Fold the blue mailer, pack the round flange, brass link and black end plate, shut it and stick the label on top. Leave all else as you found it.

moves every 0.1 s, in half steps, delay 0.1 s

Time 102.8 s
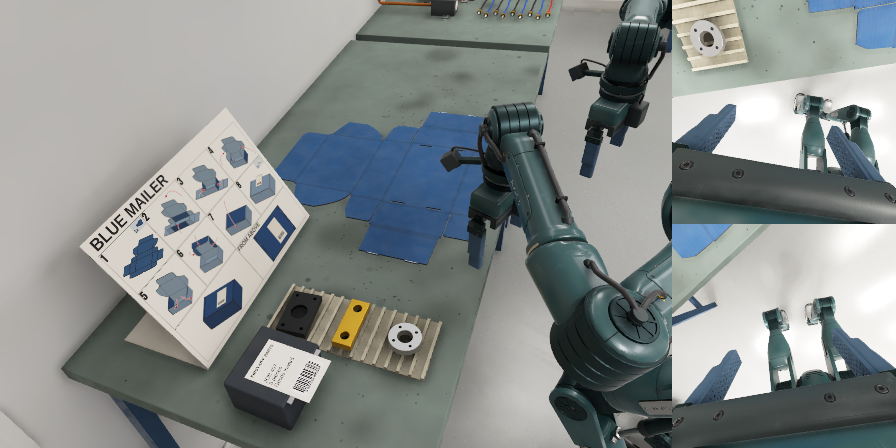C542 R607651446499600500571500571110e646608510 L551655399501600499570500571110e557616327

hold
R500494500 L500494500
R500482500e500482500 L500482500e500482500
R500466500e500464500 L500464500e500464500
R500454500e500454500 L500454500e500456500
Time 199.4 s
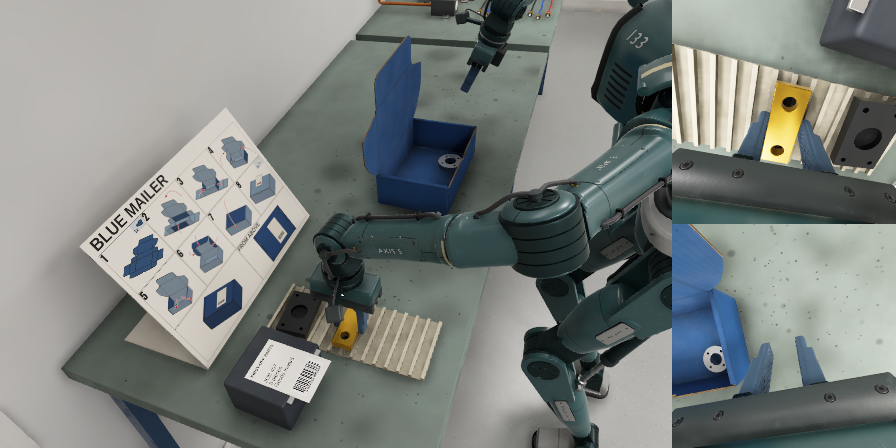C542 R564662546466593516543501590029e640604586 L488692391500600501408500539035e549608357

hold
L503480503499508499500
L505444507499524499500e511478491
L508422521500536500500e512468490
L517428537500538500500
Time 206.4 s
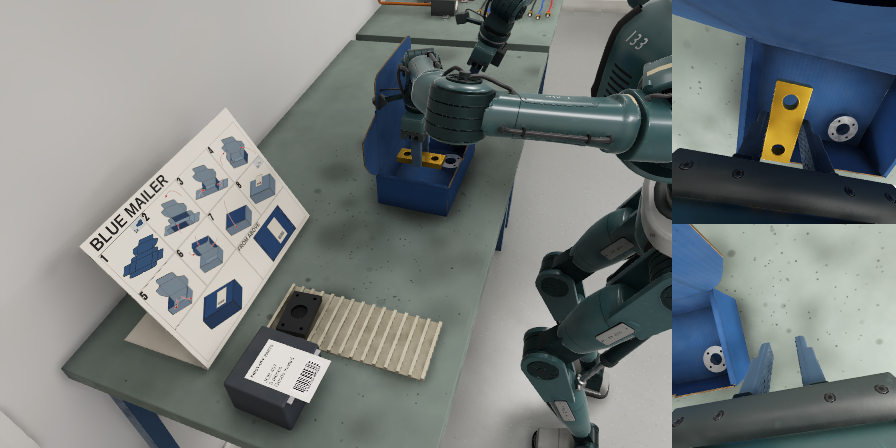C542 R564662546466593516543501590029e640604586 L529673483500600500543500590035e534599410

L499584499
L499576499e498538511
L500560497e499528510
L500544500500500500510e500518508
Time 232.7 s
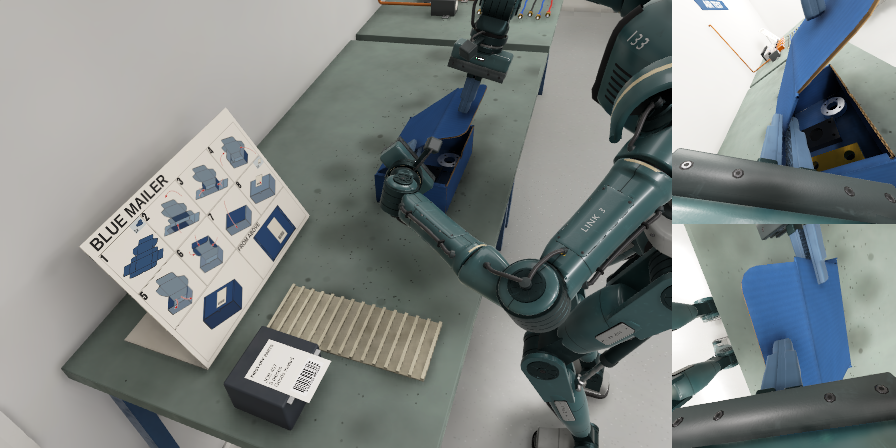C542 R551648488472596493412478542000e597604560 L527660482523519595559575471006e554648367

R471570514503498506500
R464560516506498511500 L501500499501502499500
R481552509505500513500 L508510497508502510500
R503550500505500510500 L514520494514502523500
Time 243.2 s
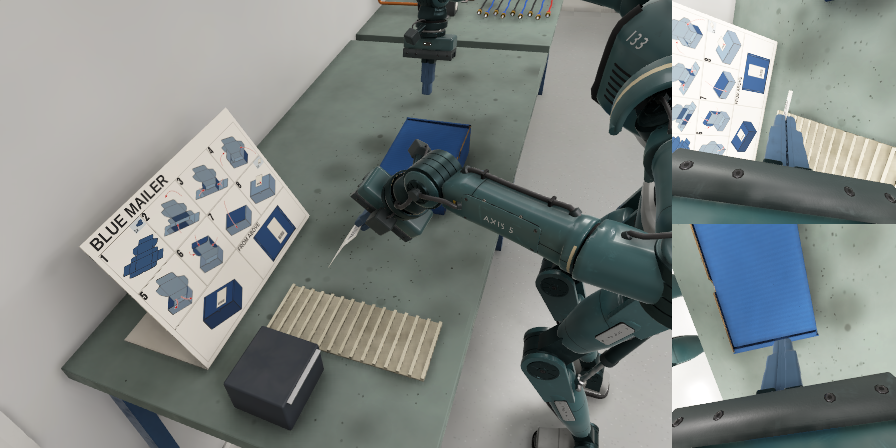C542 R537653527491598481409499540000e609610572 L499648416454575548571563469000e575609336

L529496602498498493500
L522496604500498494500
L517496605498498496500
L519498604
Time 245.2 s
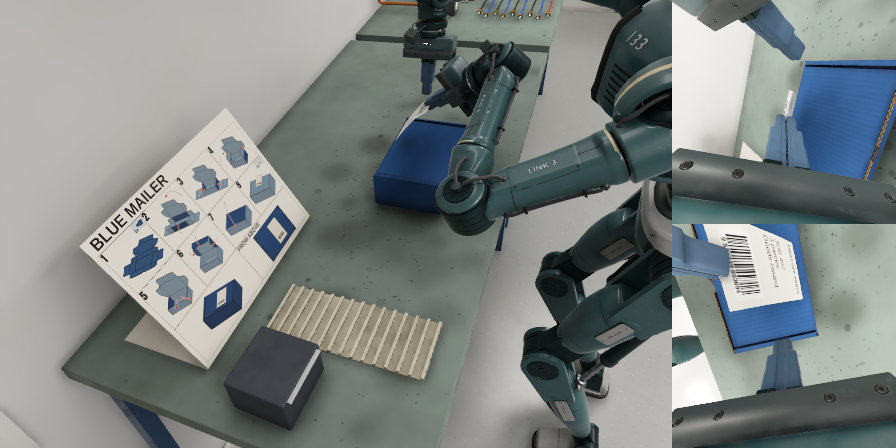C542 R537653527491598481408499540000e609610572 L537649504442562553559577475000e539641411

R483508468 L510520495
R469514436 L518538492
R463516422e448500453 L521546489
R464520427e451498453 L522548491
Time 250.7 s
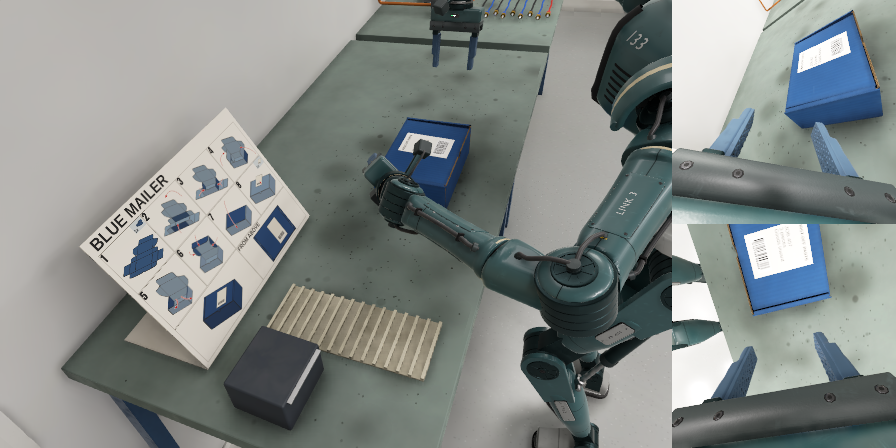C542 R554643537490598480408499540070e624607581 L511658458495540591565571472069e559625349

R499500499
hold
hold
hold
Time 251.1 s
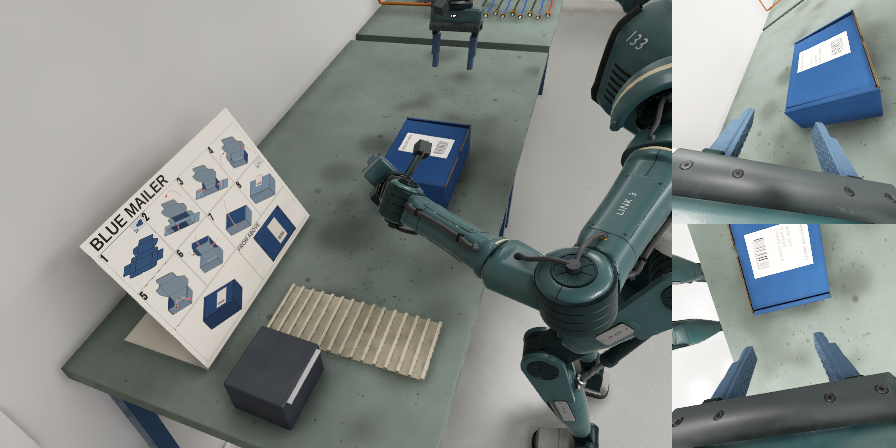C542 R553643537491598481408499540070e624606581 L511658458495540591565571472069e559625349

hold
hold
hold
hold
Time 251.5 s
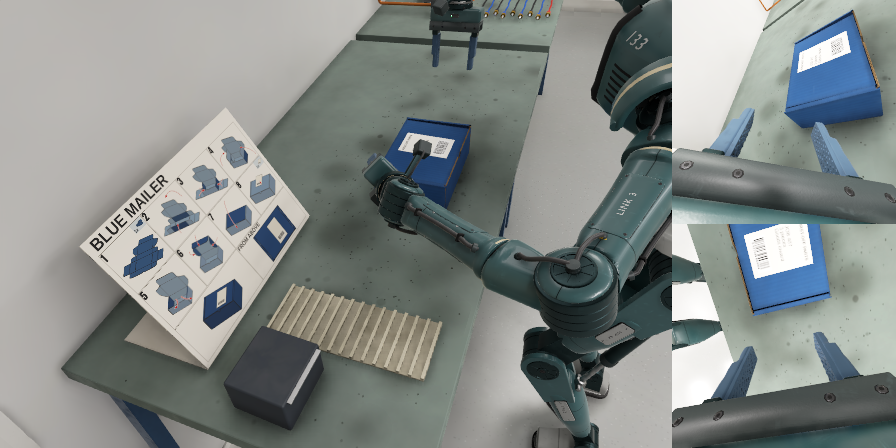C542 R553643537491598481408499540070e624606581 L511658458495540591565571472069e559625349

done
